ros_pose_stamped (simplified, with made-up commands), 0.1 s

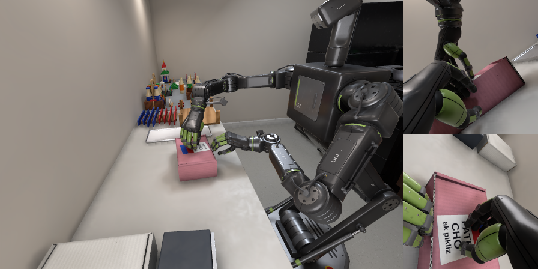R 544 -9 924, 7 -3 -100, 41 91 0, 26, tips 15 26 125, 22 65 125, 4 68 125, -12 69 122, -28 71 109. L 452 -14 887, 74 -18 -64, -63 14 -77, 24, tips 15 -28 124, 21 -66 126, 4 -66 125, -12 -66 122, -28 -69 109. Base. Camera 554 697 1312, -5 -90 -44, -100 8 -5
right_pose: {position: {x: 0.5438, y: -0.0093, z: 0.9244}, orientation: {x: 0.212, y: 0.977, z: -0.010, w: 0.036}}
right_gripper: {position: 0.0260}
right_thumb: {thumb_x: 0.0147, thumb_y: 0.0255, thumb_z: 0.1246}
right_index: {index_x: 0.0216, index_y: 0.0651, index_z: 0.1246}
right_middle: {middle_x: 0.0043, middle_y: 0.0679, middle_z: 0.1250}
right_ring: {ring_x: -0.0124, ring_y: 0.0688, ring_z: 0.1218}
right_little: {little_x: -0.0275, little_y: 0.0709, little_z: 0.1094}
left_pose: {position: {x: 0.4519, y: -0.0141, z: 0.8871}, orientation: {x: -0.563, y: 0.710, z: -0.334, w: 0.258}}
left_gripper: {position: 0.0236}
left_thumb: {thumb_x: 0.0147, thumb_y: -0.0277, thumb_z: 0.1240}
left_index: {index_x: 0.0213, index_y: -0.0665, index_z: 0.1255}
left_middle: {middle_x: 0.0038, middle_y: -0.0662, middle_z: 0.1251}
left_ring: {ring_x: -0.0122, ring_y: -0.0656, ring_z: 0.1216}
left_little: {little_x: -0.0276, little_y: -0.0688, little_z: 0.1092}
base: {forward: 0.0000, left: 0.0000, turn_left: 0.000}

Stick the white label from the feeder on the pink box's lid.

right_pose: {position: {x: 0.5266, y: -0.0153, z: 0.9193}, orientation: {x: 0.183, y: 0.982, z: -0.006, w: 0.037}}
right_thumb: {thumb_x: 0.0145, thumb_y: 0.0260, thumb_z: 0.1241}
right_index: {index_x: 0.0216, index_y: 0.0648, index_z: 0.1249}
right_middle: {middle_x: 0.0043, middle_y: 0.0681, middle_z: 0.1251}
right_little: {little_x: -0.0276, little_y: 0.0707, little_z: 0.1094}
left_pose: {position: {x: 0.4536, y: -0.0143, z: 0.8872}, orientation: {x: -0.563, y: 0.710, z: -0.334, w: 0.258}}
left_thumb: {thumb_x: 0.0146, thumb_y: -0.0277, thumb_z: 0.1241}
left_index: {index_x: 0.0212, index_y: -0.0672, index_z: 0.1260}
left_middle: {middle_x: 0.0038, middle_y: -0.0663, middle_z: 0.1251}
left_ring: {ring_x: -0.0131, ring_y: -0.0720, ring_z: 0.1228}
left_little: {little_x: -0.0278, little_y: -0.0690, little_z: 0.1093}
base: {forward: 0.0001, left: 0.0000, turn_left: 0.000}
